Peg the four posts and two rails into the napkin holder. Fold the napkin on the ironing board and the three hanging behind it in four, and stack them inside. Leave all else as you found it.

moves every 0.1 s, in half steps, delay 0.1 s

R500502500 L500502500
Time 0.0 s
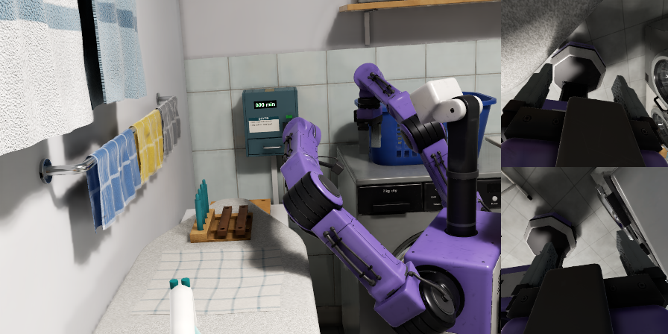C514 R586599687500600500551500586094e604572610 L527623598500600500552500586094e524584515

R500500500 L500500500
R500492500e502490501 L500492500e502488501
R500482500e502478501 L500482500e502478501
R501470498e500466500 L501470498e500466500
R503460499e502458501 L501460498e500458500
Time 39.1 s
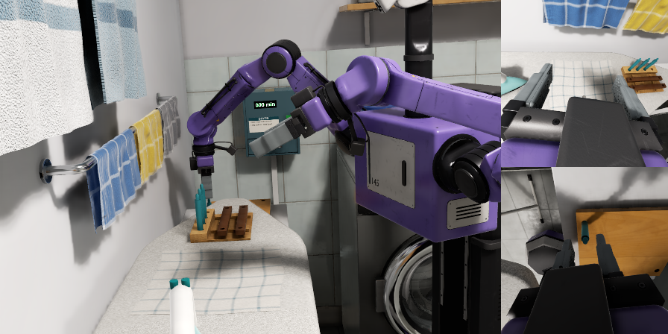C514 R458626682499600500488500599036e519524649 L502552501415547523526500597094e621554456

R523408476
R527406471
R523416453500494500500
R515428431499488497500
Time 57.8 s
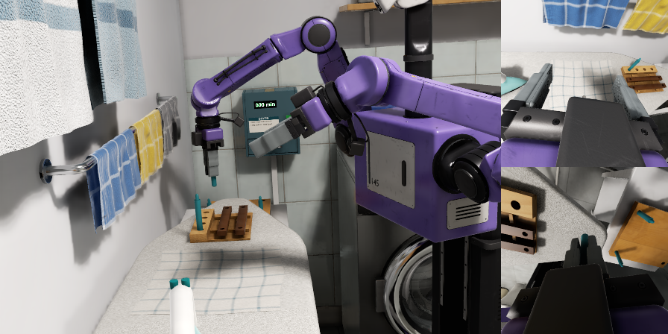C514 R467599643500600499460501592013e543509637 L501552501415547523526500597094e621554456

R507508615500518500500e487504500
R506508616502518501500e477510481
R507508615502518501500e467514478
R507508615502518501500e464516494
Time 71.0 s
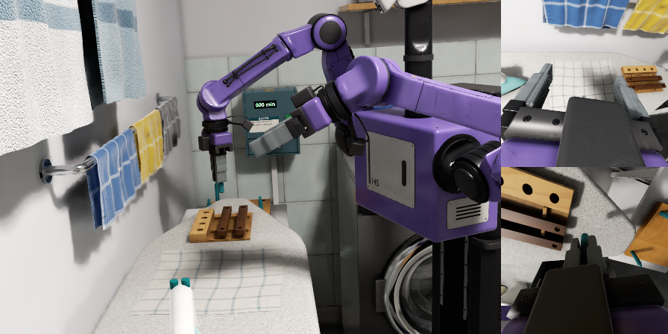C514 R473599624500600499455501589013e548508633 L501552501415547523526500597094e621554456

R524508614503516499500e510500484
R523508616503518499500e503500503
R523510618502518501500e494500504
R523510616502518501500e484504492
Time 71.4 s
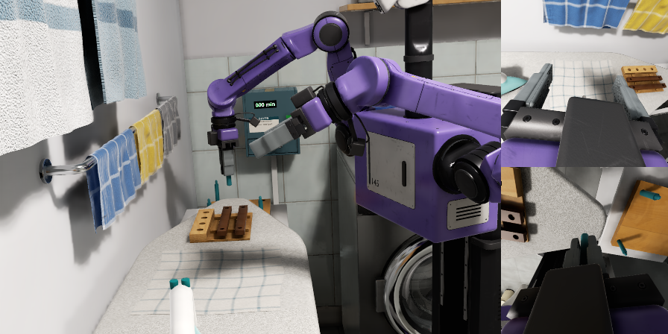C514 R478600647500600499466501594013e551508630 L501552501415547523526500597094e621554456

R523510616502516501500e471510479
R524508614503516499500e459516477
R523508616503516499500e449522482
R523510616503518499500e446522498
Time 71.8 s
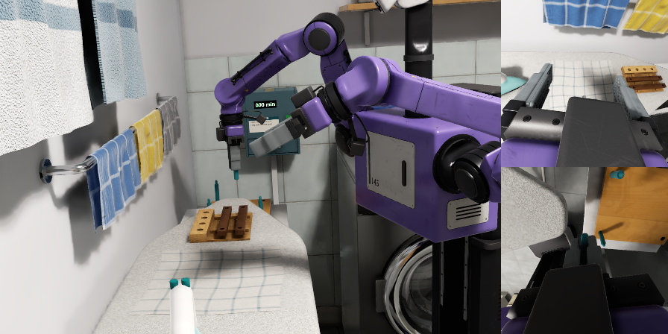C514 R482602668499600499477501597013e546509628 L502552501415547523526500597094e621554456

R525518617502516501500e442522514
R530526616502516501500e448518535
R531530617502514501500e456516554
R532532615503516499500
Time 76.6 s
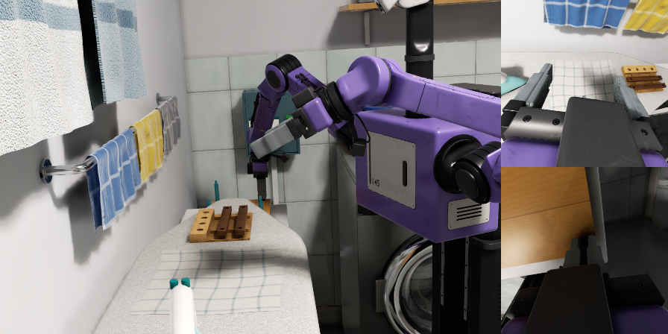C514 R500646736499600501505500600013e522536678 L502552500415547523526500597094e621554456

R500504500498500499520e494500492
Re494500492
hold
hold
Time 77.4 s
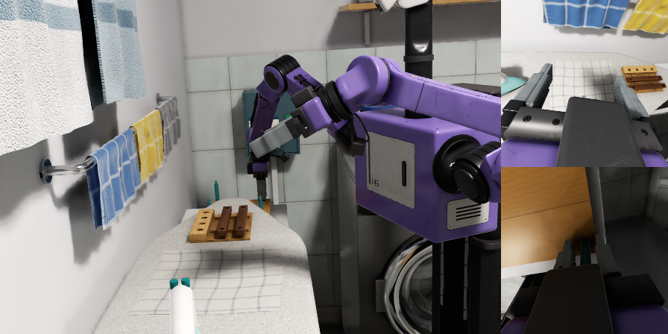C514 R500646736499600500505500600033e521536677 L501552501415547523526500597094e621554456

R500428500
R500404500
R500404500
R500436500
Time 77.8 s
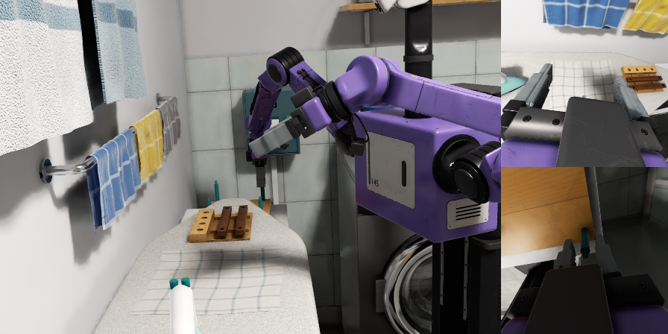C514 R500632736499600500505500600033e523531673 L501552501415547523526500597094e621554456

hold
R500498500
hold
R500502500
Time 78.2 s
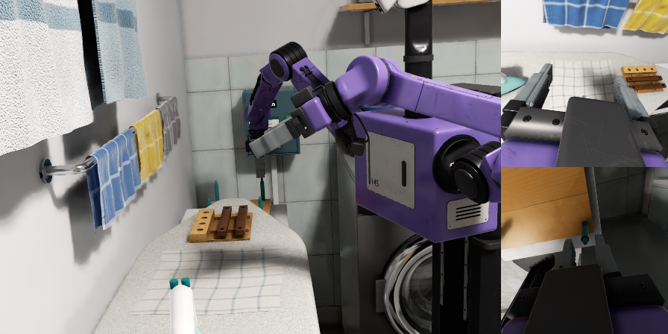C514 R500626736499600500505500600033e525527670 L501552501415547523526500597094e621554456

R501498498
R496480486500496500500
R493460472500490500500
R490446461500486500500
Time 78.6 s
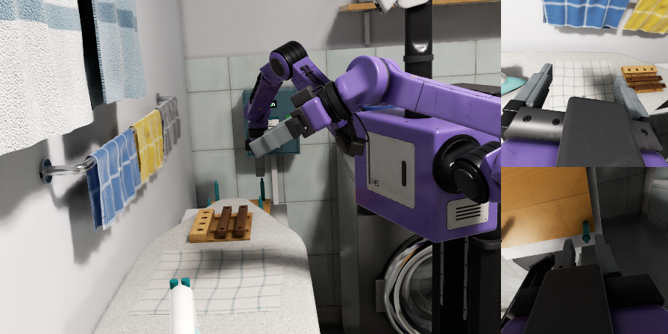C514 R500624735499600500504500600033e526527669 L501552501415547523526500597094e621554456

R489442454500484500500
R484454435500480500500
R479466414500474500500e514466429
R478476399500468500500e514468422
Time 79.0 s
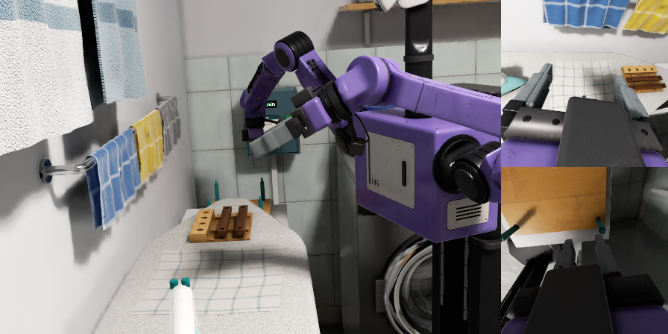C514 R497614725499600500493500600033e529520660 L502552501415547523526500597094e621554456

R477478395499466497500
R475478394498466499500
R475478394498466499500e517484415
R475478394500466500500e518490413
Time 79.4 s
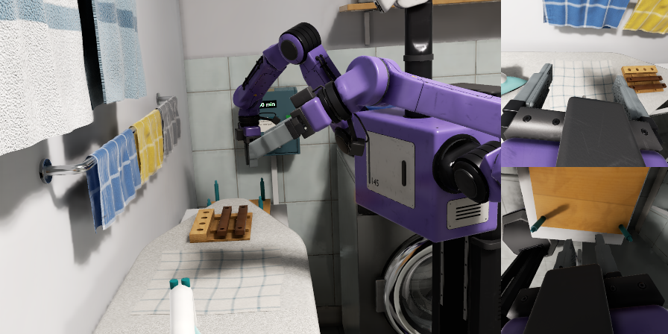C514 R493610706499600500472500596033e532515646 L501552501415547523526500597094e621554456

R475478394500466500500e523492417
R476478392498466499500e534490431
R477476395498466499500e538490439
R477478395498466499500e541492444
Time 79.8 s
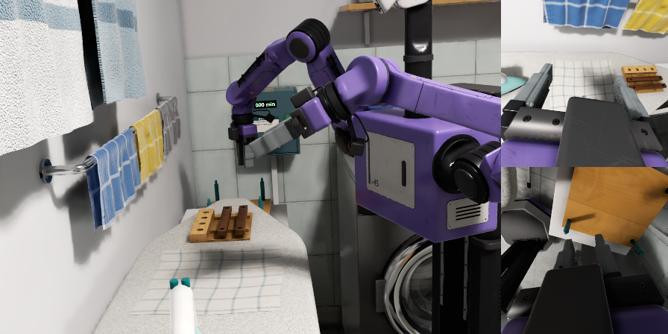C514 R489605687500600501452499588033e536513631 L501552501415547523526500597094e621554456

R475478394498466499500e541494449
R478484393498466499500e540498451
R482490392498466499500e542498458
R485494391497466501500e545496469
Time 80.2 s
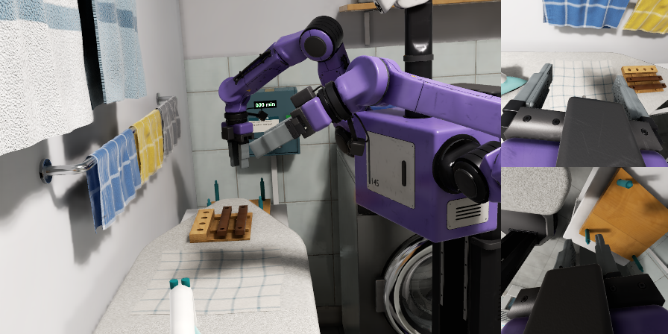C514 R485601667500600501434499576033e544512621 L501552501415547523526500597094e621554456

R487494390497464501500e541496472
R487494390497464501500e538498475
R487494390498464499500e535496485
R486494389498466499500e532492505
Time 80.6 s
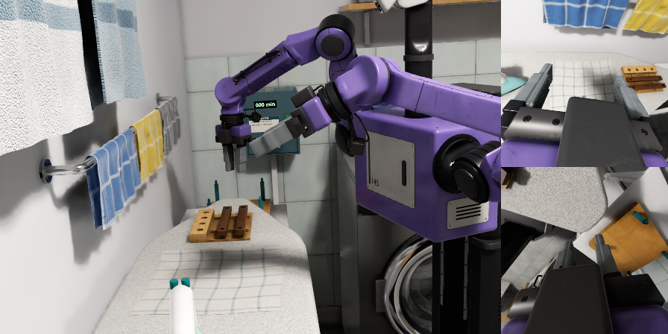C514 R483600648500600500419499559033e551512614 L502552501415547523526500597094e621554456

R485492391498466499500e527492507
R485492391497466501500e520498498
R486494389497466501500
R486494389497466501500
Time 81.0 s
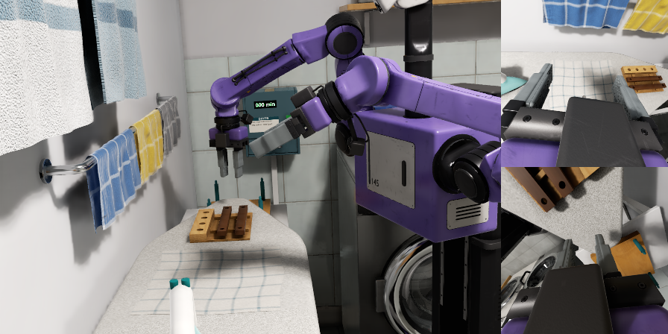C514 R481598630500600501410500543033e556511613 L501552501415547523526500597094e621554456

R486494389498464499500e498498506
R487494390498464499500e486492527
R486496394498466499500e475490540
R489510409498474499500e469494536
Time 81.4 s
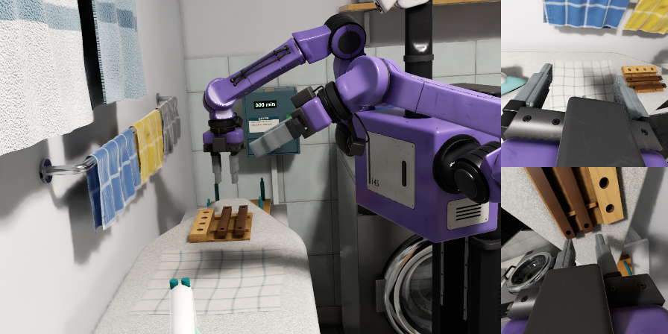C514 R478597608500600501402500519033e556511613 L501552501415547523526500597094e621554456

R491524427497480501500e464500525
R491532440497484501500e464502517
R492536449497486501500e462506512
R495540465e464506513
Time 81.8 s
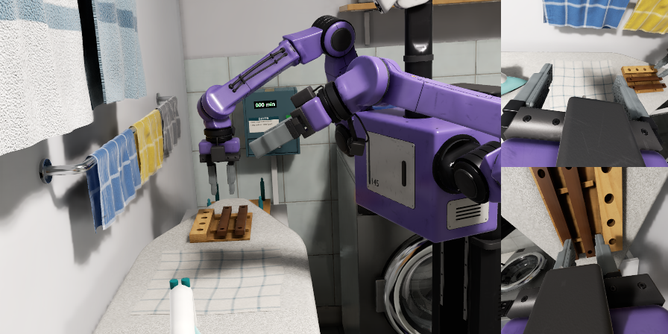C514 R477600594500600500400500506033e550511618 L501552501415547523526500597094e621554456

R498546482498496499500
R499548496
R499546502
R501532503
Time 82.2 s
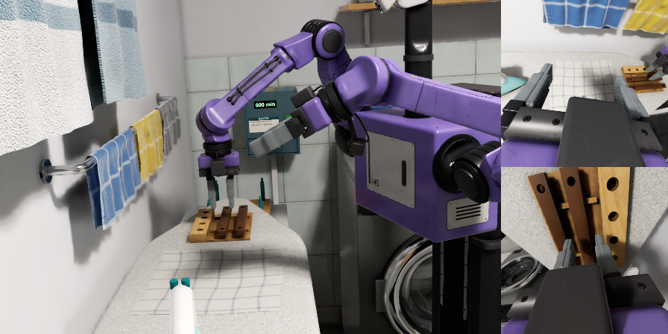C514 R476608591501600499400501503033e544512619 L501552501415547523526500597094e621554456

hold
hold
hold
R500502500
R500504500
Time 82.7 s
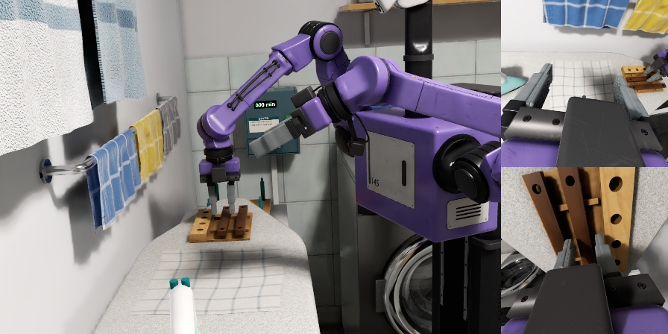C514 R476611591500600499400500503033e542513618 L502552501415547523526500597094e621554456

R501514498
R501524496
R501530496
R501528498
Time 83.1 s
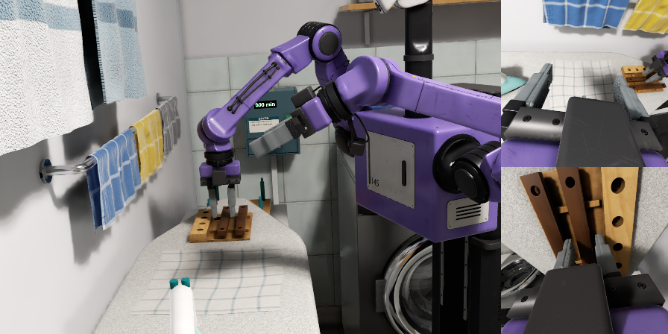C514 R476614591500600499400500503033e542513618 L502552501415547523526500597094e621554456

R501528498
R500524500
R500518500
hold
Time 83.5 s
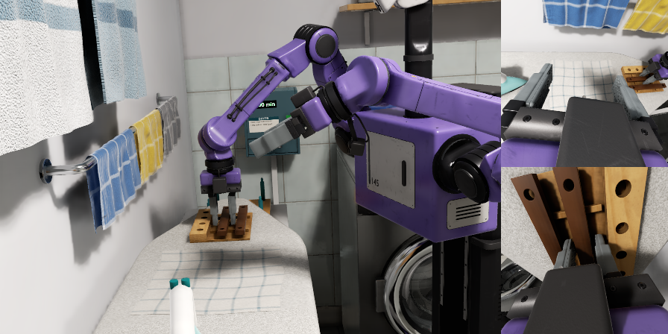C514 R476618590500600499400500503033e539515617 L501552501415547523526500597094e621554456

hold
R502502501500500500467
hold
hold
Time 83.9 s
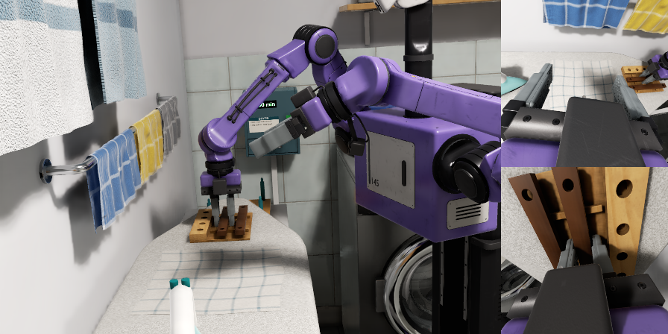C514 R476619591500600499400500503025e539515616 L501552501415547523526500597094e621554456

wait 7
R500478500
R499452502
R501430515500506500500
R503428535500514500500
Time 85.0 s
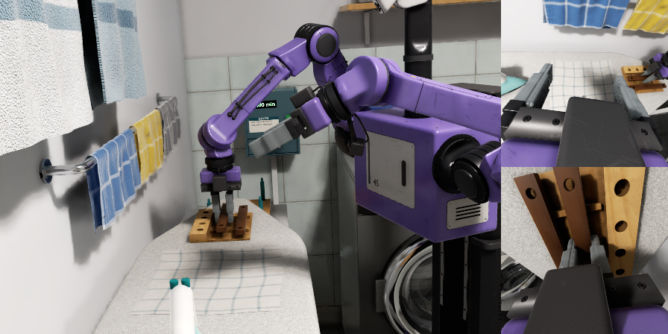C514 R476615591500600499400500503021e541514618 L501552501415547523526500597094e621554456

R504450567500526500500e540480526
R503478594500536500500
R504500611500542500500
R504504616500544500500
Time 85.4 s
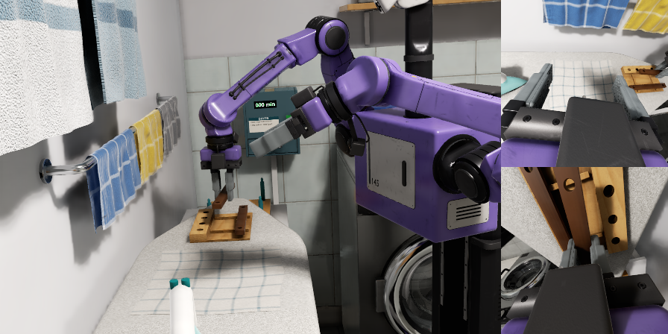C514 R477605601500600499401500517021e547510623 L502552501415547523526500597094e621554456

R504506616503544499500
R506506616503544499500e511494518
R504504616503544499500e506496513
R504504616502544501500e504496514
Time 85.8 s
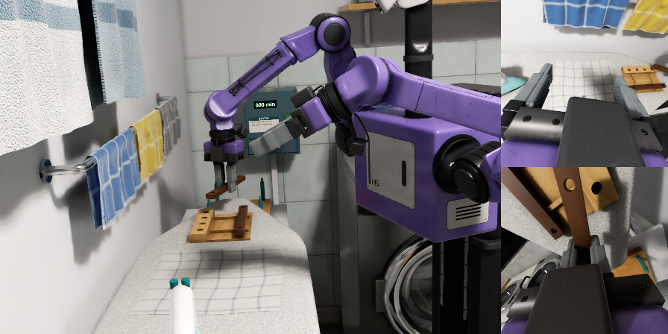C514 R478605622500600499410500544021e550508628 L501552501415547523526500597094e621554456

R504504616502544501500e497498514
R504506616502544501500e489502500
R504506616500542500500e479508486
R504506618503542499500e471512481
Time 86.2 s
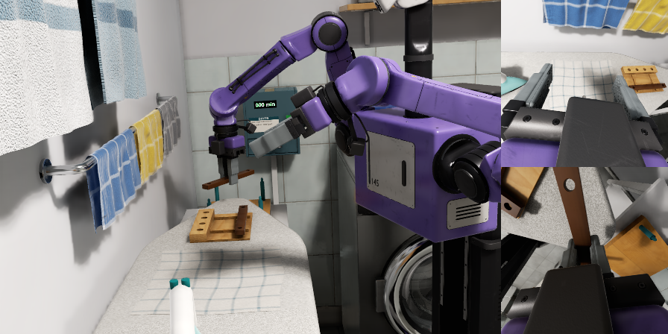C514 R479606643499600499426500567021e549508631 L502552501415547523526500597094e621554456

R504508618503540499500e458516486
R502512617502536501500e449520493
R503516620502534501500e444520508
R501518619502532501500e448520528
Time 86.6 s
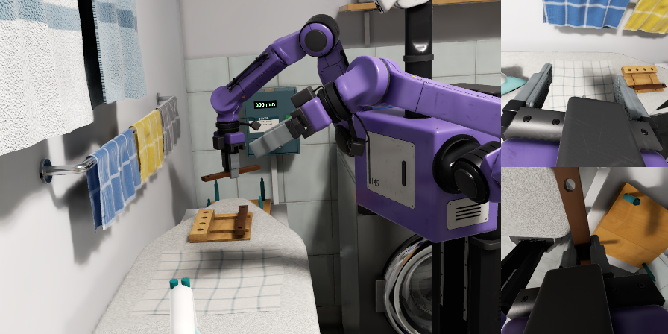C514 R479607664500600499445501584021e542510629 L501552501415547523526500597094e621554456

R503518620502532501500
R503520620502532501500
R503518620502532501500
R503518620503532499500
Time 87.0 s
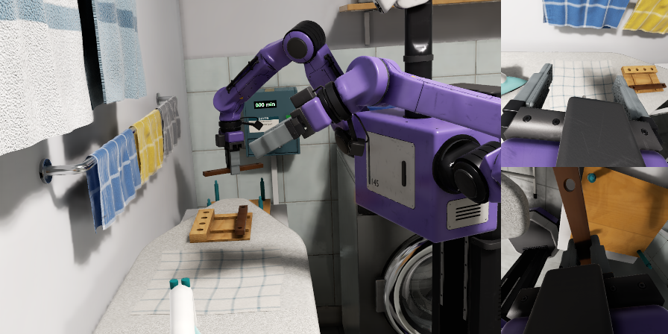C514 R480610686499600499464501593021e533514637 L501552501415547523526500597094e621554456

R503518620503532499500e460530567
R501520619502534501500e462534567
R500518621502534501500
R502520617502532501500
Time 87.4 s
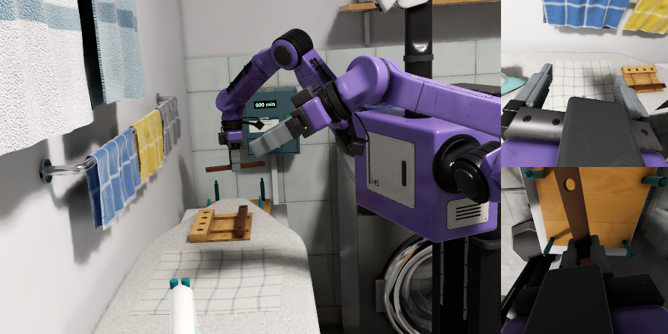C514 R480613708500600499484501599021e526519650 L501552501415547523526500597094e621554456

R501526606502524501500
R500536591502516501500
R498542580502510501500
R498542573502508501500
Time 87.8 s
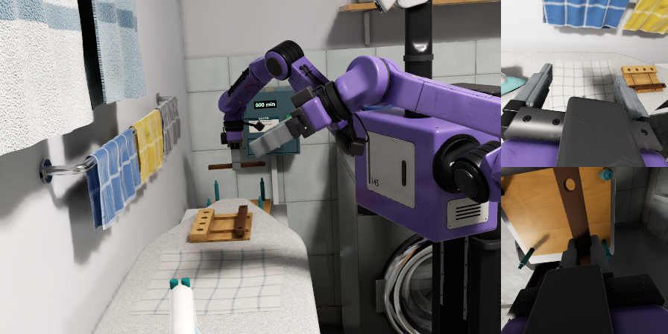C514 R481617727500600499500501600021e522527664 L501552501415547523526500597094e621554456

R497540550
R498536525
R499534504
R499530497
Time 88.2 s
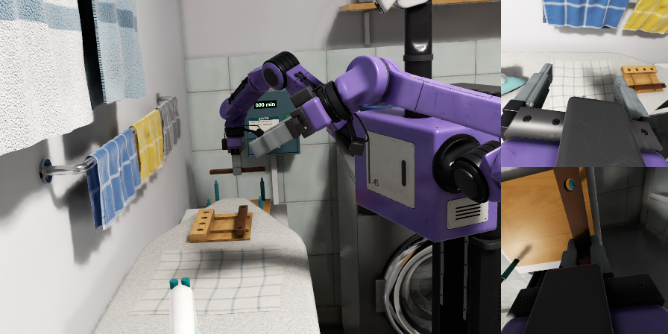C514 R480624737500600499504501600021e520534673 L501552501415547523526500597094e621554456

R499520497
hold
hold
R500502500
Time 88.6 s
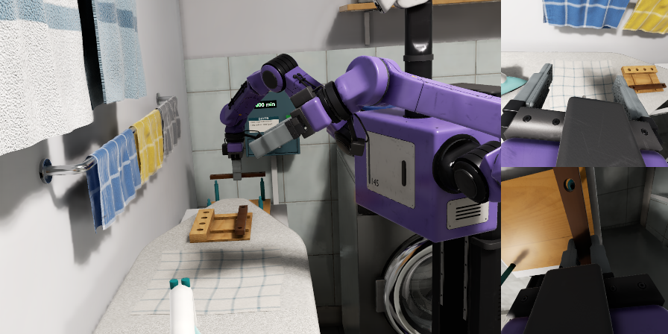C514 R480628737499600500504500600021e519535673 L501552501415547523526500597094e621554456

hold
R500504500
R503506499
R505510498
R505512498
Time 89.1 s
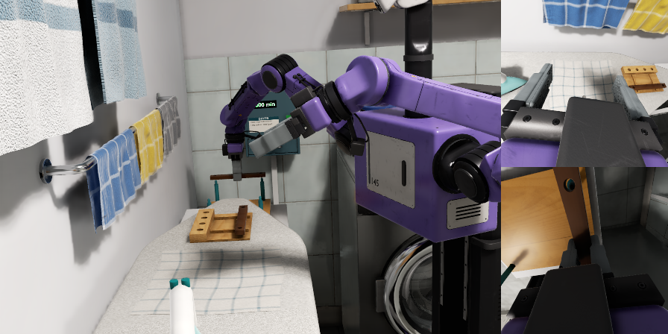C514 R480629737499600500504500600021e519536673 L501552501415547523526500597094e621554456

R503512499
R502512501e493506495
R500512500e493506495
R500514500
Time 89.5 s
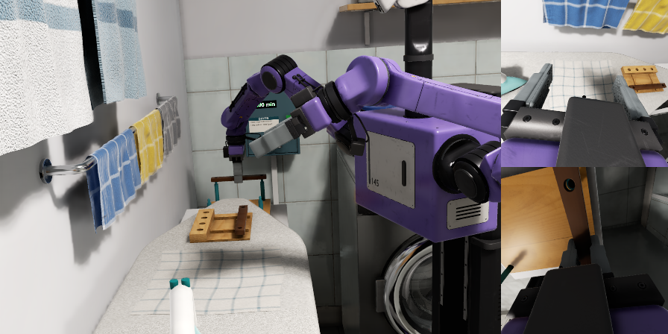C514 R481630737499600500504500600021e519536673 L501552501415547523526500597094e621554456

R500514500
R500516500
R500516500
R500516500
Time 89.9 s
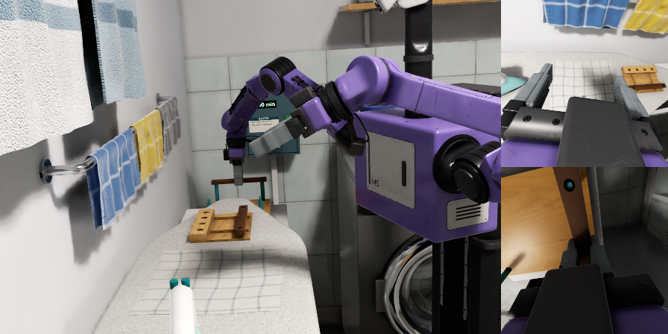C514 R481633737499600500504500600021e518537674 L501552501415547523526500597094e621554456

R500516500
R500518500
hold
hold
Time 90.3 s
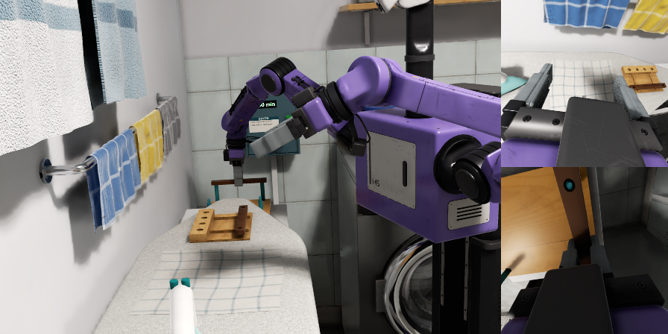C514 R481633737499600500504500600021e518538674 L502552500415546523526500597094e621554456

R501520503
R501522503
R501526503
R501528503
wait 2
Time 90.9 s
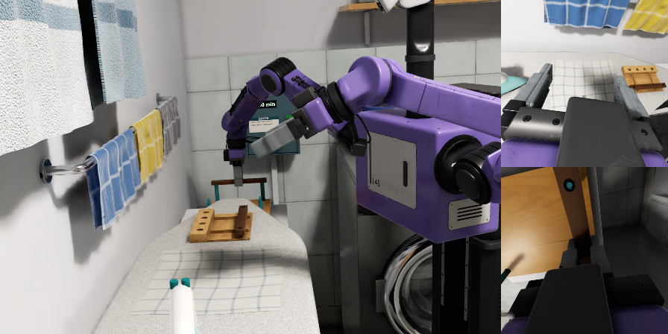C514 R481633737499600501504499600021e517538674 L502552500415546523526500597094e621554456

R501522503
R501516503
R501510503
R501506503498500499512
R501504503
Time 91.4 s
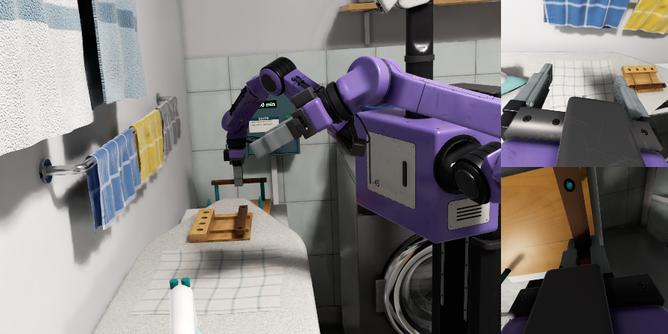C514 R481633737499600500504500600021e518538674 L502552500415547523526500597094e621554456

hold
hold
hold
R498498499
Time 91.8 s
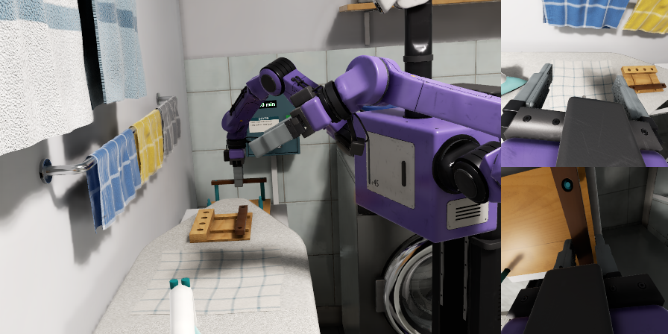C514 R481633737499600500504501600033e518538674 L501552501415547523526500597094e621554456

R498490499
R499458497
R501428498
R501436498
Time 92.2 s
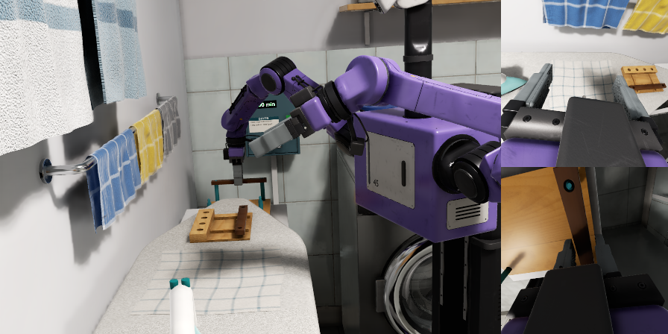C514 R481631737499600500504500600033e519536674 L501552501415547523526500597094e621554456

hold
hold
R499504502
hold
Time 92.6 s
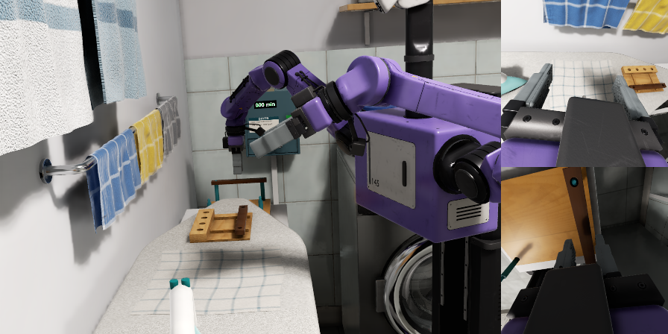C514 R481622737499600500504500600033e521533672 L502552501415547523526500597094e621554456

R502498494
R502484477500496500500
R502470456500490500500
R503458444500486500500
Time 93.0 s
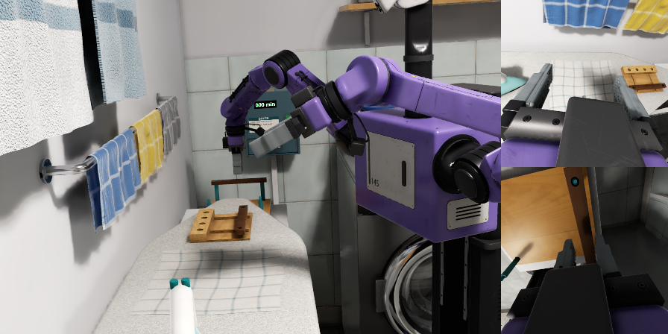C514 R481621736499600500503500600033e521532671 L501552501415547523526500597094e621554456

R503456436500484500500
R504462421500478500500e517456434
R504474404501472498500
R503480393501466498500
